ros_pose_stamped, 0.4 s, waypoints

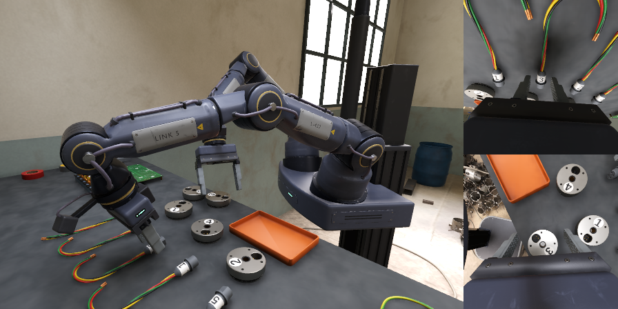R 423 175 54, -13 42 -90, 96 29 0, 95. L 577 378 29, -31 -27 -91, 66 -75 0, 42. Camera 468 832 321, -11 -96 -25, -99 11 2
right_pose: {position: {x: 0.4229, y: 0.1750, z: 0.0542}, orientation: {x: -0.578, y: -0.784, z: -0.136, w: 0.181}}
right_gripper: {position: 0.0950}
left_pose: {position: {x: 0.5767, y: 0.3776, z: 0.0287}, orientation: {x: 0.914, y: 0.347, z: -0.196, w: 0.073}}
left_gripper: {position: 0.0416}

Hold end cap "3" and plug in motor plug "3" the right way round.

right_pose: {position: {x: 0.4308, y: 0.1540, z: 0.0262}, orientation: {x: -0.561, y: -0.800, z: -0.124, w: 0.174}}
left_pose: {position: {x: 0.5767, y: 0.3775, z: 0.0187}, orientation: {x: 0.912, y: 0.351, z: -0.199, w: 0.074}}
